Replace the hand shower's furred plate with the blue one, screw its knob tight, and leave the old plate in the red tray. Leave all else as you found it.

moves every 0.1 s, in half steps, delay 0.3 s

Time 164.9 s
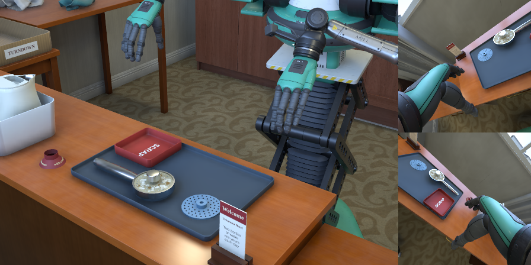C528 R467612576500600500449500414096t515488623i521606624m504606625r487607622l472604602e500537675 L552629504500600500551500586096t515512623i521394624m504394625r487393622l472396602e644602503

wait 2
Li501500500r500511501l500502501
Li502500500m501500500r500542494l502524507
Lm502500500r502564467l506554496
Li502500500r503553447l507562468
Lr502525453l504539454
Lr501504475l502513464
hold
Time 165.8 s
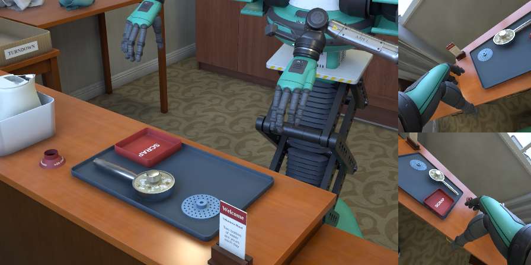C528 R467612576500600500449500414096t515488623i521606624m504606625r487607622l472604602e500537675 L552629504500600500551500586096t515512623i523394624m506394625r489456592l477448599e644602503

Lr500500498
Lr500500498l501500498
Ri501500500r500489501l500498501
Ri502500500m501500500r500458494l502476507 Ll500500498
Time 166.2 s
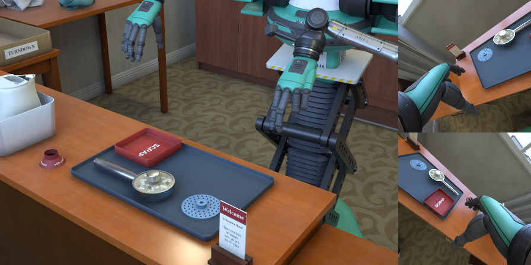C528 R467612576500600500449500414096t515488623i521606624m504606625r487607622l472604602e500537675 L552629504500600500551500586096t515512623i524395624m506394625r490460567l479461563e644602503

Rm502500500r502436467l506446496 Ll500500498
Rm502500500r503447447l507438468
Ri501500500r502476454l504461454
Rr501496475l502487462 Ll500500499
Rl500501484
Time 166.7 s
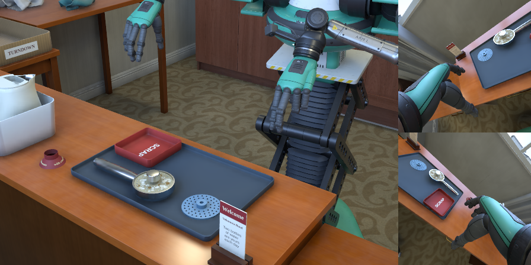C528 R467612576500600500449500414096t515488623i523606624m506606625r489543593l477552599e500537675 L552629504500600500551500586096t515512623i524395624m506394625r490460566l479461561e644602503

Rr500500497l501500495
Rr500500498 B501500496
Rl500500498 B505499487
R500500500r500500499 B511498474
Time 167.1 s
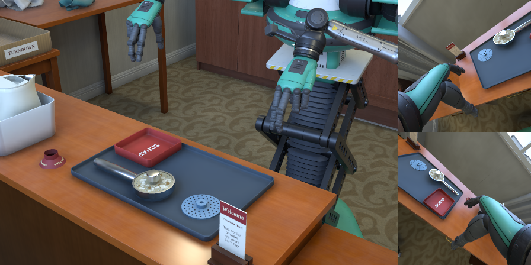C528 R467612576500600500449500414096t515488623i524605624m506606625r490540568l478539562e500537675 L552629504500600500551500586096t515512623i524395624m506394625r490460566l478461560e644602503

Rl500500499 B516497460
B521495448
B524494437
B528493429
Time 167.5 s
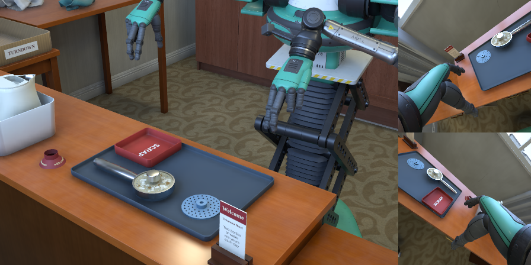C528 R463612582500600499443499418096t515488623i524605624m506606625r490540566l478539560e501537678 L543629505500600500556500583096t515512623i524395624m506394625r490460566l478461560e635602497

B530493423
B532492419
B531492418
B531492419
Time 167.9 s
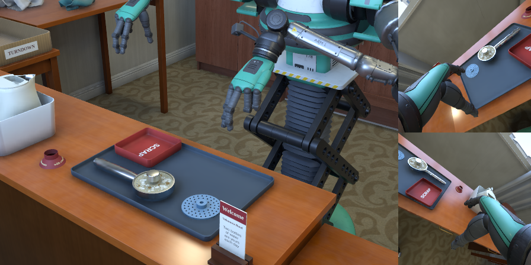C528 R451612600500600499429500430096t515488623i524605624m506606625r490540566l478539560e508537686 L515629508500600500571500570096t515512623i524395624m506394625r490460566l478461560e604602483

B530492423
B528493429
B524494438
B520496448
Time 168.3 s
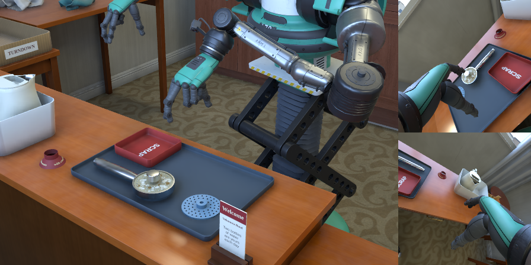C528 R443612620500600499416500445096t515488623i524605624m506606625r490540566l478539560e518537695 L488629518500600501584499555096t515512623i524395624m506394625r490460566l478461560e566602475

B516497460
B510498473
B505499487
hold
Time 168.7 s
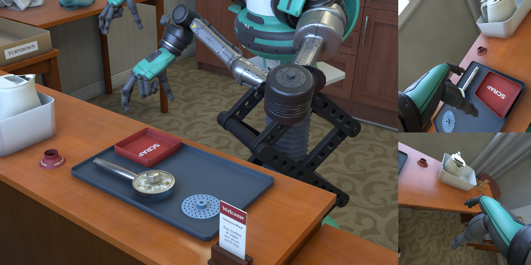C528 R440613638500600499408500460096t515488623i524605624m506606625r490540566l478539560e525537699 L467629530501600500592499540096t515512623i524395624m506394625r490460566l478461560e539602475

hold
hold
hold
hold
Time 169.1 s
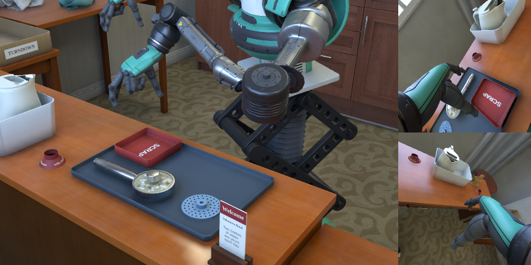C528 R440612642500600499407500464096t515488623i524605624m506606625r490540566l478539560e526537700 L463629533500600500593500537096t515512623i524395624m506394625r490460566l478461560e535602475

Re500508506
Re499530520
Re497552529
Re496560532
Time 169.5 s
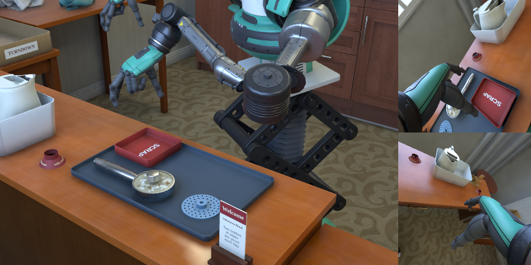C528 R440612642500600500407500463096t515488623i524605624m506606625r490540566l478539560e526537700 L463629533500600500593500537096t515512623i524395624m506394625r490460566l478461560e535602475

Re494560528
R499500498e493558525
Re493556520
R499498498e492554516
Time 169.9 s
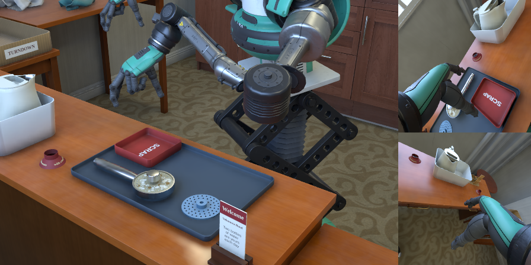C528 R440612642500600499407500463096t515488623i524605624m506606625r490540566l478539560e526548706 L463629533500600500593500537096t515512623i524395624m506394625r490460566l478461560e535602475

R500498494t500504501i500493501m500496500e491548515 L501498497500504500500t500496501i500507501m500504500
R501498482500498500500t500509501i500488501m500491500e481532508 L503496490500520500500t500491501i500512501m500509500
R506500463500496500500t500511501i500486501m500488500 L507498480500538500500t500489501i500514501m500512500
R509498442503494501500t500513500i500488500m500488500 L509496468500552500500t500487500i500512500m500512500
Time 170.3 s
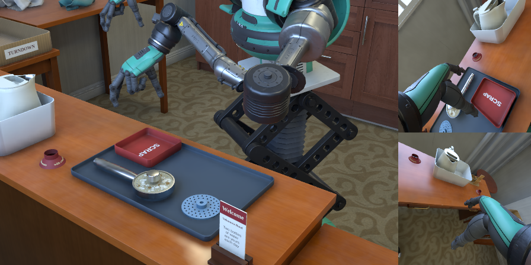C528 R440612642500600499407500464096t515488623i524605624m506606625r490540566l478539560e524559709 L463629533500600500593500537096t515512623i524395624m506394625r490460566l478461560e536602475

R512500424502492499500t500512500i500489500m500488500 L512496461500560500500t500488500i500511500m500512500
R512500413500490500500t500512500i500496500m500488500 L511494457500566500500t500487500i500511500m500512500
R513502409500490500500t500507500i500496500m500495500 L511496457500566500500t500486500i500511500m500512500
R512504407500490500500t500505500i500497500m500495500 L509496459501566502500t500494500i500505500m500511500
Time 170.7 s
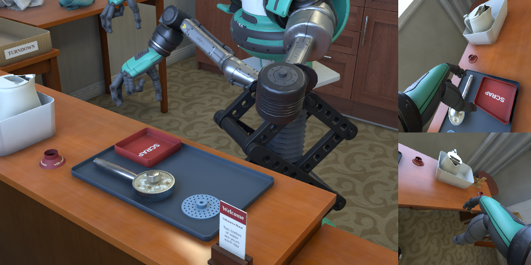C528 R441612631500600500408500460071t515503624i524587626m506591625r490540566l478539560e515564709 L465628527501600500600499504070t515497624i524413626m506409625r490460566l478461560e547598469

R514506406500490500500t500507500i500495500 L511498463501566502500t500496500i500504500m500505500
R514510406498490501500t500499500i500499500m500499500 L511498463500566500500t500497500m500503500
R514512406498488501500t500499500m500499500 L512500461499566498500t500495500i500504500m500502500r500499500
R514514406500488500500t500498500 L512500461502566499500t500501500i500501500m500501500
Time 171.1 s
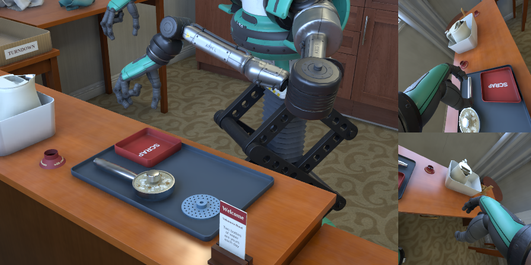C528 R444613613500600500412500453056t515512624i524582626m506583625r490540566l478539560e495575704 L467628519500600500591500459049t515486624i524422626m506422625r490460566l478461560e559594465

R514514406500490500500 L510500461502566499500t500499500
R515514405500490500500e429548415 L510500466500568500500
R516514407498490501500 L509500468500568500500i500499500
R514514408499488503500 L508502471500566500500
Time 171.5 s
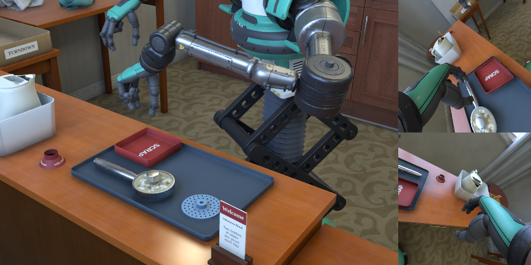C528 R446616594501600500415501447056t515511624i524582626m506582625r490540566l478539560e476590689 L469628511500600500564500424045t515484624i524425626m506424625r490460566l478461560e560594465

R514516408501490502500 L508504473500566500500
R514516408500490500500 L509506475498566501500e453502511
R514516408500490500500 L507508475497566499500e451502513
R515516410498488501500 L505512476499566498500e448500515
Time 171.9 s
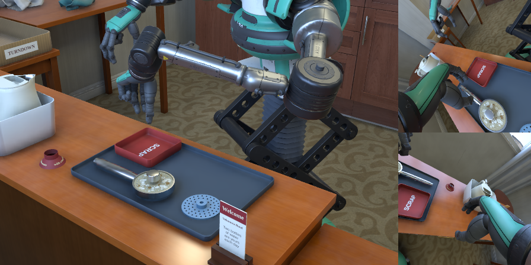C528 R448619578500600500419500441056t515511624i524582626m506582625r490540566l478539560e465597671 L470628506500600501529501404044t515483624i524424626m506424625r490460566l478461560e553596466

R515514410498488501500 L506512478499566498500
R515516410498490501500 L506514478500566500500
R514514408498490501500e490502418 L505516481500566500500e458480513
R514518408498490501500 L505520481500566500500e463462509
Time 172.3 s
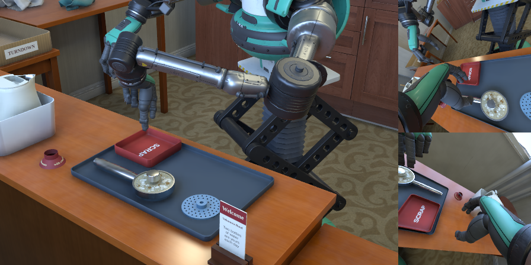C528 R451623557501600500424501435056t515511624i524582626m506582625r490540566l478539560e460601653 L472631500500600500478500403044t515483624i524424626m506424625r490460566l478461560e543596469

R513522410499490503500 L505520481498566501500e466454507
R513532415499488503500 L506522483498566501500e467458509
R513542421500488500500 L505524485500566500500e468460511
R511552426500488500500 L503528486500564500500e472460511
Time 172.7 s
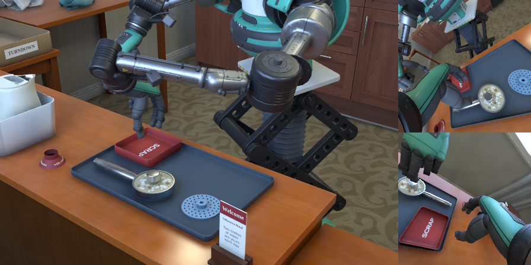C528 R453626540501600500428501430056t515511624i524582626m506582625r490540566l478539560e459602636 L473634496500600501441500419044t515483624i524424626m506424625r490460566l478461560e535591471

R512562433498488501500 L504530488500564500500e472460511
R510570440498488501500 L504532488498566501500e473460513
R508574449498490501500 L503532490498566501500e477466513
R507568458498492501500 L503530490500566500500e481478512
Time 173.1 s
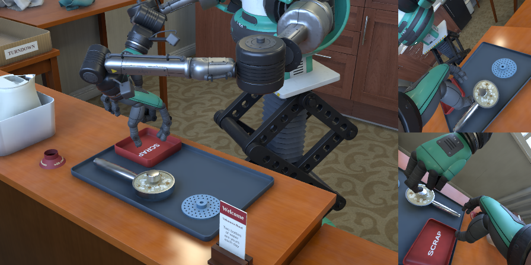C528 R456635524500600501434501425056t515511624i524582626m506582625r490540566l478539560e461604624 L474639493500600500411500454044t515483624i524424626m506424625r490460566l478461560e529582474

R506560467498492501500 L502528495499560498500
R504542477 L503520497499546498500
R501526487497496499500 L501510497500530500500e495488504
R500512494 L501504497500516500500e497480503
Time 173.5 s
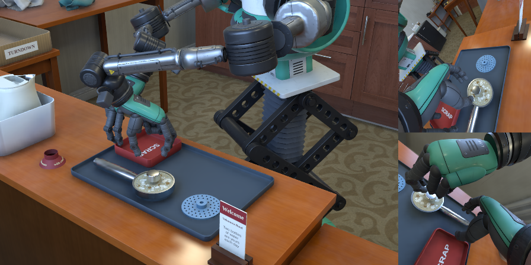C528 R457650513500600501440500420056t515511624i524582626m506582625r490540566l478539560e465609617 L474647491500600500400500503044t515483624i524424626m506424625r490460566l478461560e526578476

R499504498 L500502500500510500500
R502504499500500500500
L500500500500502500500
hold
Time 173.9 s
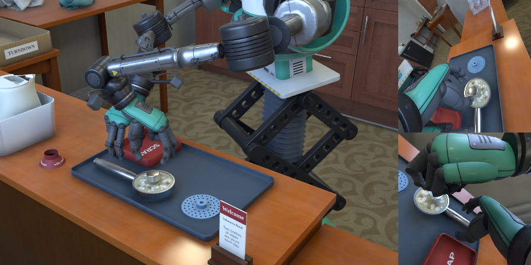C528 R457654511500600500441500419056t515511624i524582626m506582625r490540566l478539560e466610616 L474648490500600500402500518044t515483624i524424626m506424625r490460566l478461560e525576477

hold
hold
hold
R489510489t500501500i500499500m500499500 L500514500t500499500i500501500m500501500
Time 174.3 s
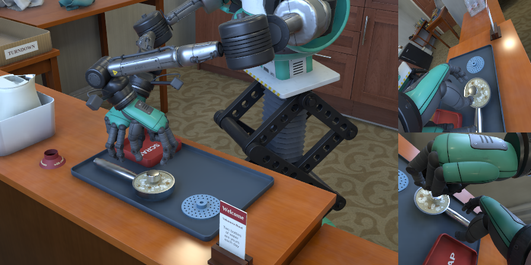C528 R458654511500600500441500419056t515511624i524582626m506582625r490540566l478539560e466610616 L474648490500600500402500519044t515483624i524424626m506424625r490460566l478461560e525576477

R479522480501502502500t500505500i500495500m500495500 L501530502
R476538479 L501540502
R482546483500502500500t500505500i500495500m500495500 L500540500501500502500
R490546491500502500500t500504500i500495500m500495500 L500534500
R497536497t500504500 L501526502
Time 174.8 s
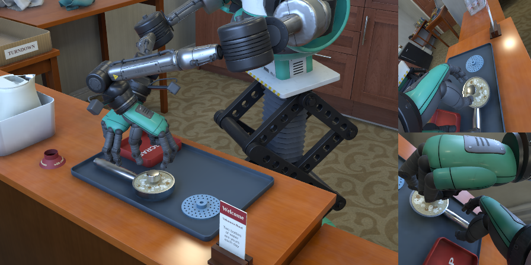C528 R454658508500600500441500420049t515515624i524579626m506579625r490540566l478539560e468611613 L474653490501600500402501519043t515482624i524425626m506424625r490460566l478461560e524578477

R500520500t499500500i500499500m500499500 L501514502
Rt500510499i500495499m500495499r500501499l501500499
Rt500501500i500499500m500499500r500501500l501500500
Rt501507499i500495499m500496499l500500499 L500500500
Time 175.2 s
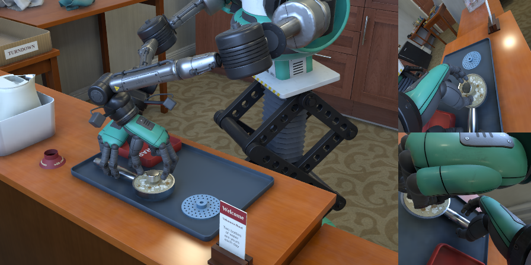C528 R453666507500600500440500420041t515518624i524574626m506574625r490540566l478539560e470613612 L474659491500600500402500519042t515482624i524425626m506424625r490460566l478461560e523581478

Rt500497500i500501500m500502500r500500501l500500501
Rt500503500i500495500m500496500
hold
hold
Rt500503500i500501500m500496500
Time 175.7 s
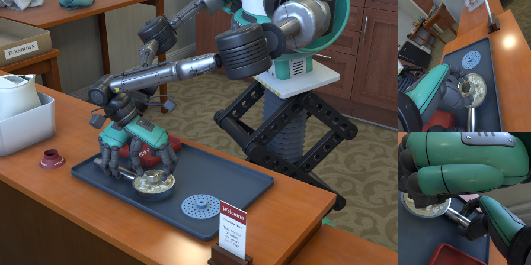C528 R453666507500600500440500420032t515523624i524570625m506571625r490540566l479539560e470613612 L474659491500600500402500519042t515482624i524425626m506424625r490460566l478461560e523581478

Rt500503500m500495500
Rt500503500
Rt500503500m500501500
Rt500499500m500499500
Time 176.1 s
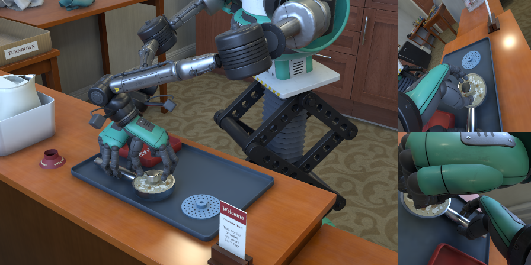C528 R453666507500600500440500420026t515527624i524570625m506566625r490540566l479539560e470613612 L474659491500600500402500519042t515482624i524425626m506424625r490460566l478461560e523581478

R503504501t501517495i499491498m500490496r500500498l500500498
R501510502t504535485i498481494m500481492r500500497
R501514502t506545475i497476491m499476487l501500497
R500518500r500500497l501501497
R500520500t506544476m497475488r500500497
Rr500500497l501500498
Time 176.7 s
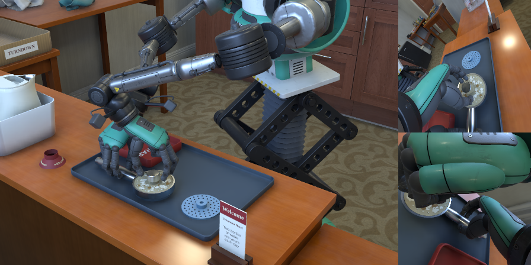C528 R453666507499600500440499420020t516531623i523566624m508565625r490540564l479539558e470614612 L474659491500600500402500519042t515482624i524425626m506424625r490460566l478461560e523581478

R500522500r500500497l500500498
Ri498478492m495477489l500500498
Rt506544475r500501497l500500498
hold
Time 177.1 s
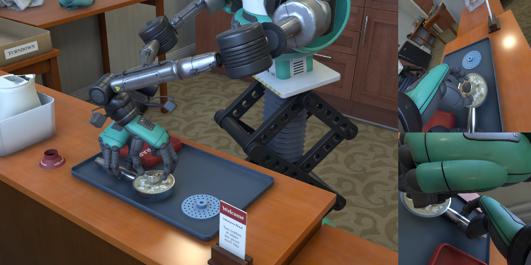C528 R453666507499600499440499420019t516530623i524565624m511564624r490540560l479540554e470614612 L475659491500600500402500519042t515482624i524425626m506424625r490460566l478461560e523581478

Ri496479492r500501498l500501498
hold
Rr499501498
hold
Rl500501499
Lt500498500i500504500m500503500
L498502496500498500500t500492500i500509500m500508500
L498502496500496500500t500488500i500511500m500512500
L498502496500490500500i500506500m500505500
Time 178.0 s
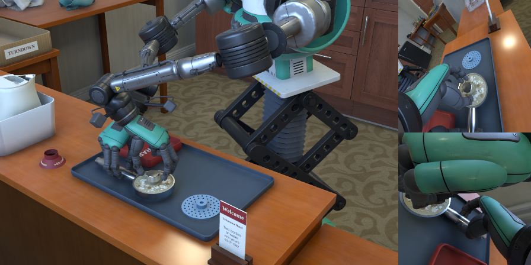C528 R453666507499600499440499420019t517531623i525565624m511564624r490542556l478541551e470614612 L475659491500600500402500519042t515482624i524425626m506424625r490460566l478461560e523581478

L498502496500480500500t499500500i500501500m500505500e498496501
L498502496500448500500t500495498i499506498m500502499r500500499
L499502498502412499500t502487496i499509497m500506497r500500497l501500497
L498502496502390499500t503483495i498510497m500506497e529516482
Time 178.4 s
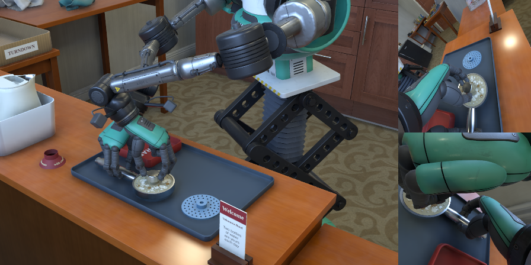C528 R453666507499600499440499420019t517531623i525565624m511564624r490542556l478542551e470614612 L475659491499600500401499512027t515475625i524432626m506434625r490460566l478461560e523581478

L498500494502386499500t504481495i498510498r500500497
R503522501 L498498494501384502500m500505498r500500497l501499497
L500498496501384502500i499510497e571502458
L502500495501384502500t505482495r500500497
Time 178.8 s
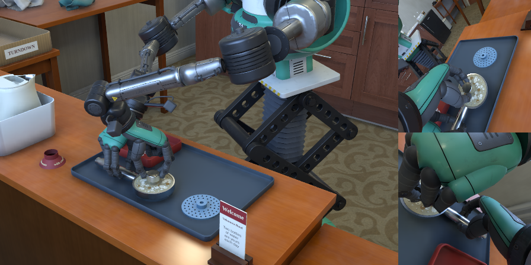C528 R453666507499600499440499420019t517530623i525565624m511564624r490542556l478542551e470614612 L474659491500600500410500455023t513474624i524434625m506437624r490460563l479461557e527584475

L502500495503386501500r500500497l500500498
L502500495503386501500t507481494l500500498e600490466
L503500497501384502500
L503500497501384502500r500499498l500499498
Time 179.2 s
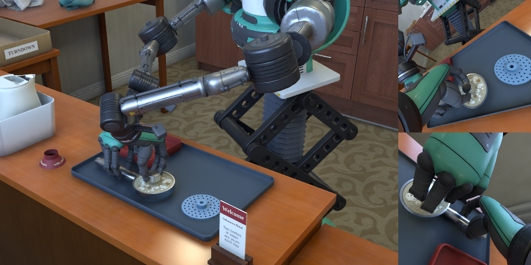C528 R453666507499600499440499420019t517531623i525565624m511565624r490542556l478542551e470614612 L474659490500600499479499402023t513473624i524435625m506436624r490460560l479460554e543584467

L504500498501388502500
L504500498501400502500
L504500498501412502500t506483495i498512497r499499499l500499499e561482497
L502500499500418500500
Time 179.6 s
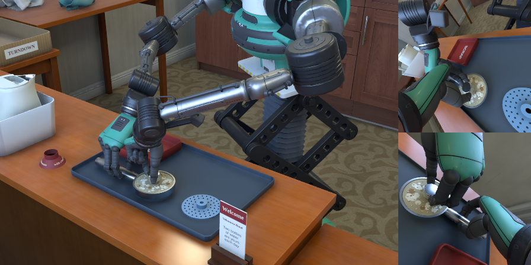C528 R453666507499600499440499420019t517530623i525565624m511564624r490542556l478542551e470614612 L474659489500600499555499417023t514472624i524434625m506436624r490459557l479459552e562582463

L503500501500424500500
L503500501501428502500r500498499
L501500502501432502500e516508502
L499500503499452503500
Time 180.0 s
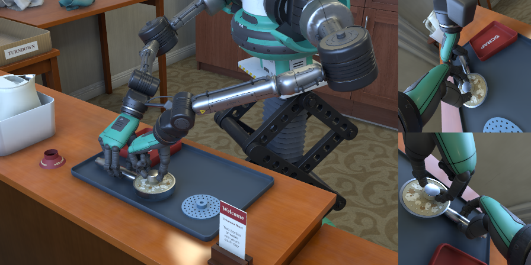C528 R453666507499600499440499420019t517530623i525565624m511564624r490542556l478542551e470614612 L475659489501600500592499461023t515472624i525433626m506436624r490458556l478458551e572580462

L498500501498478501500
hold
Lt504485496i498512497m500504499
Lt504489497i498509497m500502499
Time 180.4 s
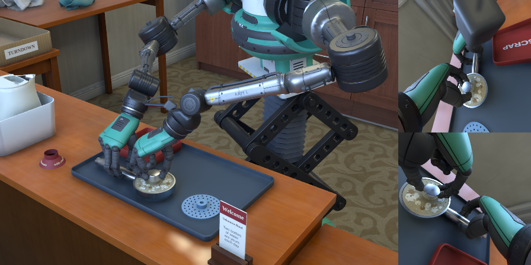C528 R453666507499600499440499420019t517530623i525565624m511565624r490542556l478542551e470614612 L475659489500600500600500494022t516472624i524433626m506436624r490457556l478458551e574581462

L498500501500504500500t502493499i499506499m500501500
L498500501500512500500t500498500i500501500m500501500
L498500501500526500500t500500499i500499500m500499500
L498502501499546498500t500501500i500498500m500499500
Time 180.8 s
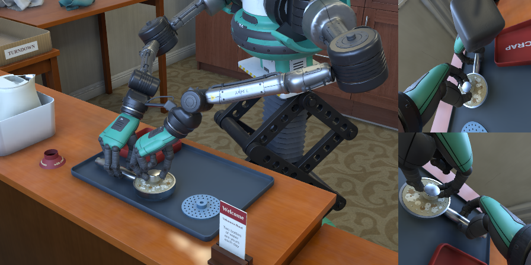C528 R453666507499600499440499420019t517530623i525565624m511564624r490542556l478542551e470614612 L475659490499600500600501492024t516474624i524433626m506436624r490457556l478458551e574581462

L497502499499562498500t500501500i500498500m500498500
L497500497501572497500t500502500i500498500m500498500
L497500497502580499500t500506500i500494500m500493500r500502502l500501502
L497500499502586499500t500505500m500491500r500501504l500501503
